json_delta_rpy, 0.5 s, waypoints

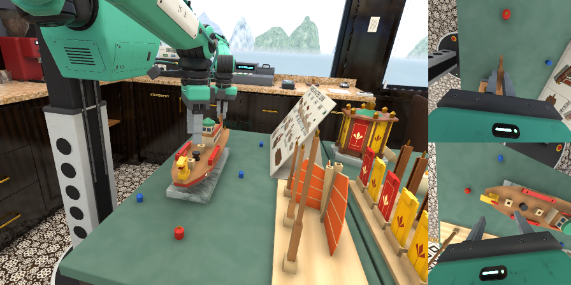R 404 -200 998, 0 0 -100, -50 87 0, 66. L 374 249 928, 0 0 -100, 100 2 0, 13. Base. Camera 586 -742 1200, -22 91 -36, 97 25 4

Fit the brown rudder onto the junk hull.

{"right": {"position": {"x": -0.2, "y": 0.0, "z": 0.0}}, "left": {"position": {"x": -0.4, "y": -8.2, "z": -5.6}, "rotation": {"roll": -1.1, "pitch": -0.4, "yaw": 0.5}, "grip": 0.00}, "base": {"forward": 0.2, "left": -0.3, "turn_left": 0.0}}
